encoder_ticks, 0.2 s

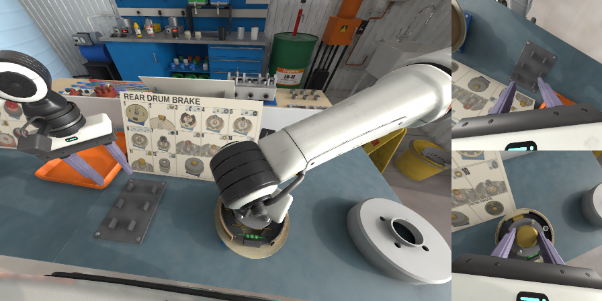R joints 109 9 -103 126 -94 91 -34, 338 -52 158, 35 -20 -91, -49 -87 0, 60. L joints 94 79 -83 125 97 -98 -98, 350 341 188, 1 0 -100, -58 81 -1, 60. Torso joints 368. Base. Head 6 47. Camera 149 9 537, 68 7 -73, 11 -99 0
3286,2146,877,3485,976,3083,1659,60,3118,2946,1102,3465,3148,933,931,60,368,0,0,2048,2119,2582

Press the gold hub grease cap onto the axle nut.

3280,2144,869,3484,966,3079,1661,50,3117,2945,1102,3463,3147,933,930,60,368,0,0,2048,2119,2582
